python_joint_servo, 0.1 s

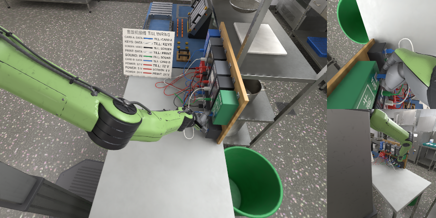R joints -33 63 62 -6 -92, 304 -743 1024, 76 -65 -7, -6 4 -100, 0, tips 9 40 121, 15 62 125, 7 45 63, -10 43 56. Torso joints 931. Base. Camera -161 -592 1628, 60 8 -79, 16 -99 2
arm.servo_j([-0.568, 1.099, 1.087, -0.102, -1.608])
arm.gripper.move(0.000)
arm.move_thumb(0.009, 0.040, 0.121)
arm.move_index(0.015, 0.062, 0.125)
arm.move_middle(0.007, 0.045, 0.063)
arm.move_ring(-0.010, 0.043, 0.056)
torso.move(0.931)
base.move(0.000, 0.000, 0.000)

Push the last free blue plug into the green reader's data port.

arm.servo_j([-0.570, 1.101, 1.102, -0.129, -1.608])
arm.move_thumb(0.019, 0.066, 0.109)
arm.move_index(0.022, 0.028, 0.108)
arm.move_ring(-0.010, 0.042, 0.056)
